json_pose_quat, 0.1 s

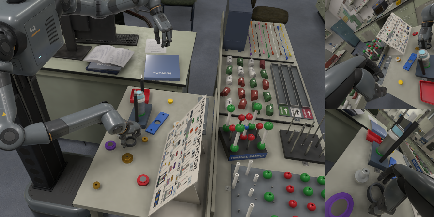R 479 -102 23, 0 0 -100, 37 93 0, 69, tips 16 4 124, 27 89 125, 6 90 125, -13 40 67. L 546 292 309, 0 0 -100, -76 65 0, 24, tips 17 -26 123, 25 -67 124, 6 -67 125, -13 -40 67. Base. Camera 769 -923 958, -13 74 -66, 98 18 2
{"right": {"position": [0.479, -0.102, 0.023], "rotation": [0.001, 0.186, 0.983, -0.001], "gripper": 0.069, "thumb": [0.016, 0.004, 0.124], "index": [0.027, 0.089, 0.125], "middle": [0.006, 0.090, 0.125], "ring": [-0.013, 0.040, 0.067]}, "left": {"position": [0.546, 0.292, 0.309], "rotation": [0.001, 0.421, -0.907, 0.000], "gripper": 0.024, "thumb": [0.017, -0.026, 0.123], "index": [0.025, -0.067, 0.124], "middle": [0.006, -0.067, 0.125], "ring": [-0.013, -0.040, 0.067]}, "base": [0.000, 0.000, 0.000]}

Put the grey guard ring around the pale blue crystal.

{"right": {"position": [0.479, -0.102, 0.016], "thumb": [0.017, 0.004, 0.124], "index": [0.028, 0.089, 0.125], "ring": [-0.013, 0.040, 0.066]}}
